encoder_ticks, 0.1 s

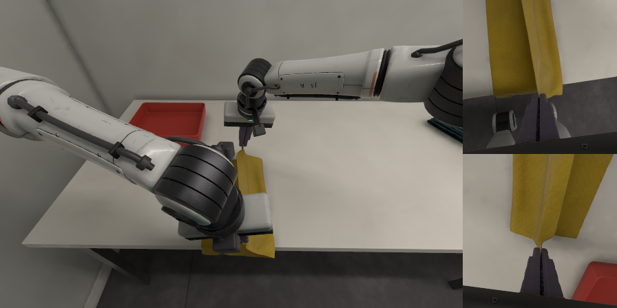R joints 103 12 -113 74 -88 63 -117, 609 -38 903, 32 5 -95, -1 100 5, 2. L joints 101 17 -98 130 80 -73 -63, 300 -22 911, 18 -21 -96, 0 -98 21, 2. Torso joints 333. Base. Head 0 45. Camera 151 0 1304, 71 0 -71, 0 -100 0
3220,2179,767,2886,1051,2768,718,2,3198,2243,933,3532,2963,1221,1330,2,333,0,0,2048,2049,2561

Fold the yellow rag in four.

3202,2117,753,2836,1047,2773,730,0,3178,2288,900,3558,2932,1234,1313,0,333,0,0,2048,2048,2560
